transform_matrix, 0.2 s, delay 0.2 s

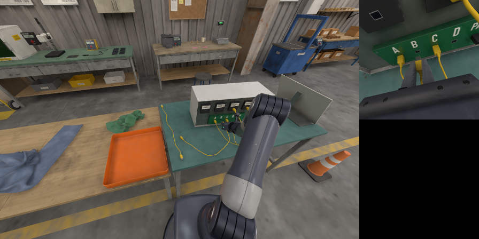R 659 -190 88, 81 11 -58, 14 -99 1, 15. Base. Head 0 45. Camera 23 152 760, 71 0 -70, 0 -100 0
matrix: 0.575 0.137 0.807 0.659 0.084 -0.991 0.108 -0.190 0.814 0.006 -0.581 0.088; gripper: 0.015
base: 0.000 0.000 0.000
head: -0.001 0.781

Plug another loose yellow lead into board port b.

matrix: 0.574 0.134 0.808 0.665 0.081 -0.991 0.106 -0.189 0.814 0.005 -0.580 0.073; gripper: 0.000
head: 0.001 0.780
